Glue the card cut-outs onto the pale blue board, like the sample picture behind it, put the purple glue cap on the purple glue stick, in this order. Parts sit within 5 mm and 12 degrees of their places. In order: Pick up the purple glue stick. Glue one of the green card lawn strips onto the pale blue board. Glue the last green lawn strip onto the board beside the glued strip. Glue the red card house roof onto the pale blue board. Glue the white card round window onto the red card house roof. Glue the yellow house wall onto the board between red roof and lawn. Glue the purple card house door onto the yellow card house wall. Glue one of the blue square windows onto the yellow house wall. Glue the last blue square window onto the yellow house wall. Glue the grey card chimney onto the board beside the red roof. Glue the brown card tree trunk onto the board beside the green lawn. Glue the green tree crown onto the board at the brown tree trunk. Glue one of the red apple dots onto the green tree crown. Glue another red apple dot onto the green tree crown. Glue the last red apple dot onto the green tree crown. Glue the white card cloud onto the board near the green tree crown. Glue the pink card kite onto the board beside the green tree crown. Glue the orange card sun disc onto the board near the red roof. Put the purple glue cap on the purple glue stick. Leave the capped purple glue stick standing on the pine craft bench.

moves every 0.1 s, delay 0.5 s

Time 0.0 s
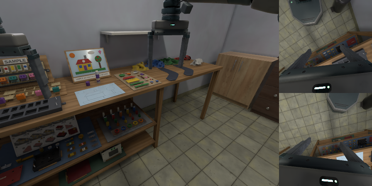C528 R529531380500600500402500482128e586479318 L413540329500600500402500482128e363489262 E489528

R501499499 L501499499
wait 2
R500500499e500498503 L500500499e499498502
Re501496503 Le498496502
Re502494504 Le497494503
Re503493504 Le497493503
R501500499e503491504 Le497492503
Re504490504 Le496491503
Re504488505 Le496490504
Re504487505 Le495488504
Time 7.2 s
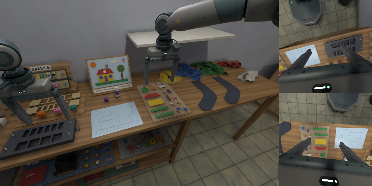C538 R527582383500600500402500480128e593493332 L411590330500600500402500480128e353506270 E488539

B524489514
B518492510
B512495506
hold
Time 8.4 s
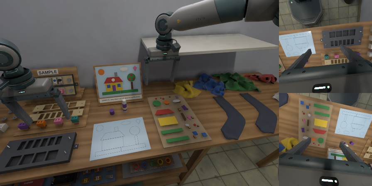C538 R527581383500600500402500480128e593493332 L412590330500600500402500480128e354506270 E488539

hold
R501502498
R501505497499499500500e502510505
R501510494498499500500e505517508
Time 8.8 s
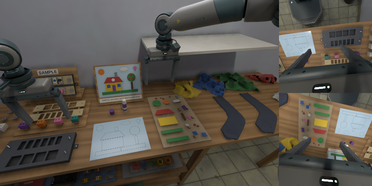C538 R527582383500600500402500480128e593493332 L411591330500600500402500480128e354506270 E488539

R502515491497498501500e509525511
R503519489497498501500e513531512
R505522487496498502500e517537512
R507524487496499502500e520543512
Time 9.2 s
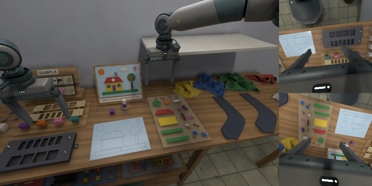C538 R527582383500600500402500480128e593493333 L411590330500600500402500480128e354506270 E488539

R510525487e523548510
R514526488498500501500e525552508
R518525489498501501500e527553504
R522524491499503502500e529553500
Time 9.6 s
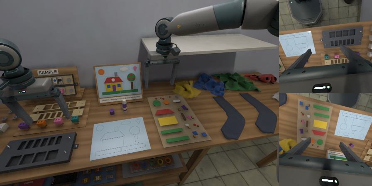C538 R527586381500600497402499478128e596500335 L411590330500600500402500480128e354506270 E488539

R526523493500504501500e530552496
R530522494501505501500e530550492
R533519496502506500500e529547489
R535517496503508499500e528542486
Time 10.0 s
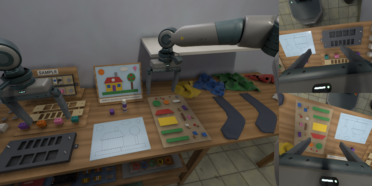C538 R530595377498600493403497477128e604515338 L411590330500600500402500480128e354506270 E488539

R536514497503508498500e524537486
R535512498503508498500e523532485
R532509499503507498500e519527486 Le501500503
R529507499503507498500e516522487 Le501500503
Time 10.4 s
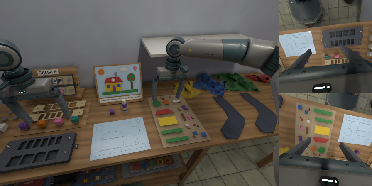C538 R538603374496600493402495481128e615532337 L411591330500600500402500480128e353506270 E488539

R524506498502506497500e513517489 L500500499
R517503498502504498500e509511492
R510501498e503505497
Re501502499
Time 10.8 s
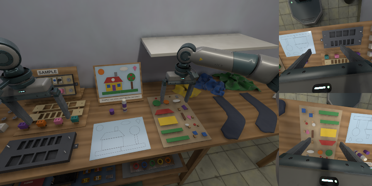C538 R550608374497600496401497490128e624545331 L411590330500600500402500480128e353506270 E488539

hold
hold
hold
hold
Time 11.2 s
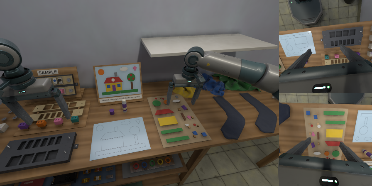C538 R559611373499600499400499497128e630552327 L411590330500600500402500480128e353506270 E488539

hold
R500498498
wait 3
L505501501501496493460
L511503504502491487460
L515505506503488481460
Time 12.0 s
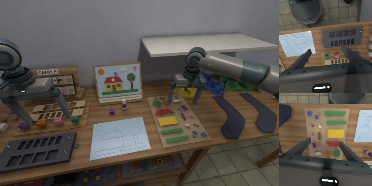C538 R560611373500600500400500498128e630552326 L411590330500600500402500480128e353506270 E488539

R499499499 L516505507503487480463
L517505508503487479500
L517505508503487479500e486522486
L518505508502486479500
L517504509502486480500
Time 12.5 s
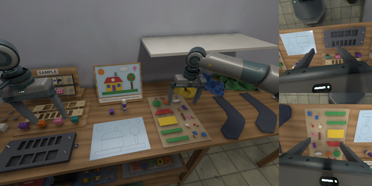C538 R560611373500600500400500498128e630552326 L413591331506600501403506476088e352508268 E488539

R500499499 L518504508501486480500
L518504509501486480500
L518504509500486480500
L518505509499486480500
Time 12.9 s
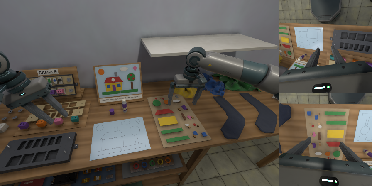C538 R560611373500600500400500498128e630552326 L419593334529595506412529463051e346517264 E488539

L517504510499485480500
L517504510498485481500
L517504510498485481500
L518505510497485481500
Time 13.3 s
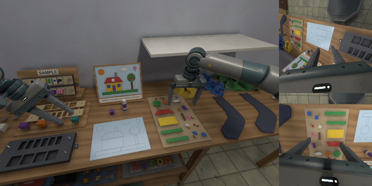C538 R560611373500600500400500498128e630552326 L425595337549586514429549450051e342524259 E488539

L518505511497484481500e497518498
L517504511496484481500e499517501
L516505511496484482500
L516505511495484482500
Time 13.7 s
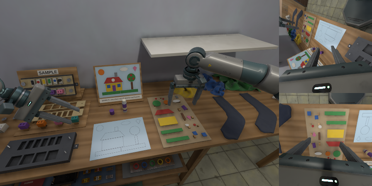C538 R560611373500600500400500498128e630552326 L431597341564573522451562438051e340532256 E488539

L517506511495484482500
L517505511494484483500
L517506512494484483500
L517506512493484483500
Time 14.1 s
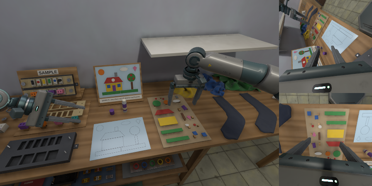C538 R560611373500600500400500498128e630552326 L437599345574559532478567429051e339538255 E488539

L517507512493484483500
L516507512492484484500
L517508513492483485500
L518508513491483485500
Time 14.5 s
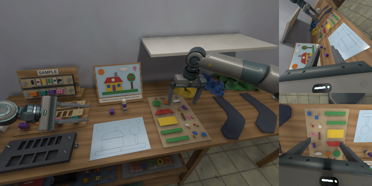C538 R560611373500600500400500498128e630552326 L442601349578546543505564423051e339544256 E488539

L519510514491482486500
L519511514490482487500
L519512515490482488500
L519513515489482489500e519512535
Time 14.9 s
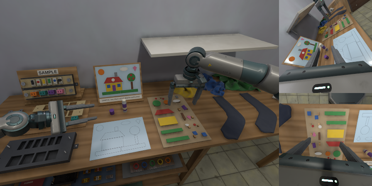C538 R560611373500600500400500498128e630552326 L448603353577535554532553421051e340551260 E488539

L520514515489481490500
L520514515489481490500
L520514515489480491500
L519515515489480492500
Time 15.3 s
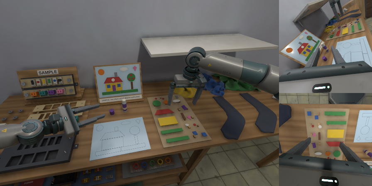C538 R560611373500600500400500498128e630552326 L454607358570529566555537425051e343554268 E488539

L519515515490479494500
L519516515490478495500
L520516515491478496500
L518515514491479497500
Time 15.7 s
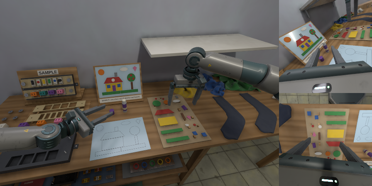C538 R560611373500600500400500498128e630552326 L461612364558530576574519436051e350559280 E488539

L513510509494485499500
L506505504
hold
L499499499500499500500
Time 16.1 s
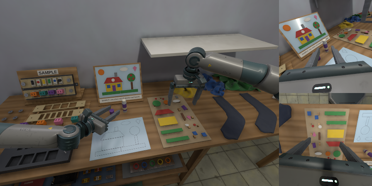C538 R560611373500600500400500498128e630552326 L468617369541536584589505454051e362564294 E488539

hold
hold
hold
L499499499
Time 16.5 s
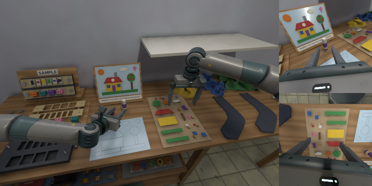C538 R559612373500600500400500498128e630552326 L472622373526542587596500472051e374569305 E488539

hold
L498498498
hold
hold
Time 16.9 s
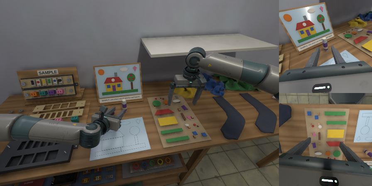C538 R560611373500600500400500498128e630552326 L473622373525543587596500473051e375569305 E488539

hold
L502506511
L505512524
L508518534
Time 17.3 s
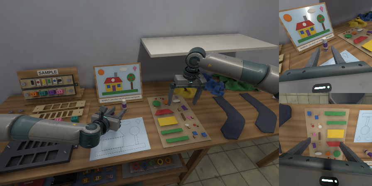C538 R560611373500600500400500498128e630552326 L472621373525543587596500473051e375569305 E488539

L509519537e519505513
L510518536
L509516533
L508513527
L506509522
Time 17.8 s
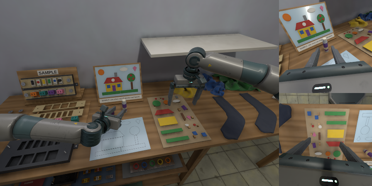C538 R560611373500600500400500498128e630552326 L473623376525543587596500473051e376570306 E488539

L503504513
L501501506
hold
hold
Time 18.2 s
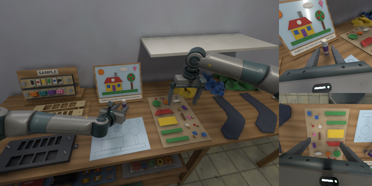C538 R560611373500600500400500498128e630552326 L477630389525542587596500473051e382572310 E488539

L499499499500500500460
L499499499500500500460
L499499499500500500467
hold
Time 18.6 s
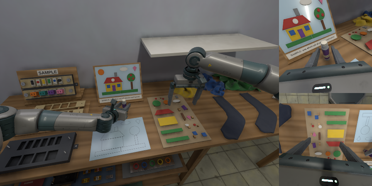C538 R560611373500600500400500498128e630552326 L478632395525543587596500473051e386573312 E488539

R499500498500502500460 L499496499
R498504492500508500460 L500485499
R496508485500516500460 L500470499
R495512480500521500460 L501456497
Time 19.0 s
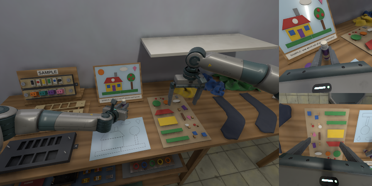C538 R560611373500600500400500498128e630552326 L478632395525543587596500473027e386573312 E488539

R495513478500523500460 L504449494
R495514477500524500473 L517456481500503500500
R494513477500524500500 L531468468500507500500
R494514477500524500500 L543483456500510500500
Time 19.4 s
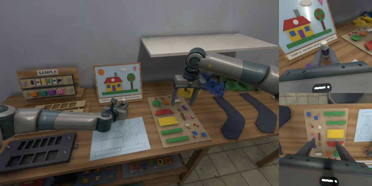C538 R559612372500600500400500503088e630552326 L478630395525543587596500473027e386572312 E488539

R494514478500524500500 L549491451501511500500
R494514478500524500500 L552498448500511500500e523508512
R494514477499525500500 L552501447500511500500e527510513
R494514477500525500500 L552504447500511499500e530512513
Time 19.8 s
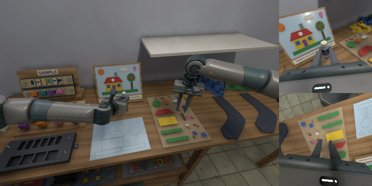C538 R558617365500600500404500530029e632554324 L481615392526543586596500471027e385562313 E488539

R495514477500524500500 L551507447500511499500
R495514477500524500500 L551511447500511500500
R495513478500524500500 L550514448500511500500
R494514478500524500500 L550518449500511500500
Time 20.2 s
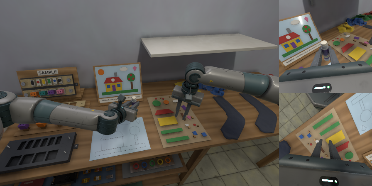C538 R556622358500600500417500555029e633557323 L498612376537543583591500459027e390561317 E488539

R494514478500524500500 L548521448500512500500
R493514478500524500500 L543521445500512499500
R494514478500524500500 L535520441500512499500
R494513478500524500500 L517518436500513499500
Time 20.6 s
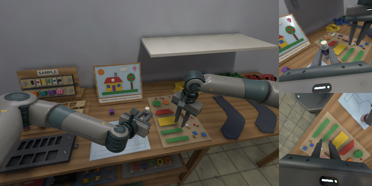C538 R554627351500600500436500577029e634560322 L515615358547543577585500448027e401566321 E488539

R494513478500523500500 L499515433500513500500e499521492
R495508484500517500500 L482512433500512500500e484517490
R497504491 L472510437500511500500
L464516452500508500500
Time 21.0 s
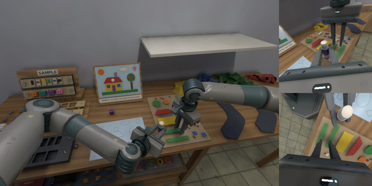C538 R552632343500600500460500592029e634563321 L531622340557543570578500437027e414576323 E488539

L457522468500505500500
L453527481e440519466
L451528486e428527450
L451528485e425530439
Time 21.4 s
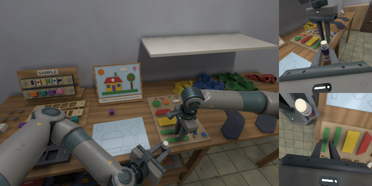C538 R550637337500600500483500599029e633566321 L531628318567542562568500427027e416584321 E488539

L451527483e426528430
L452526480e433519430
L453526480e438512427
L456524482e447503435
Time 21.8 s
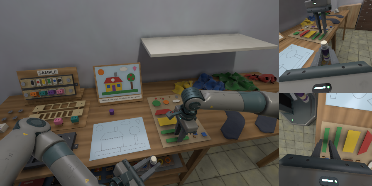C538 R551637337500600500485500599029e633567321 L517635307570542558563500423027e401591314 E488539

L462522486
L474514491
L487507496
hold
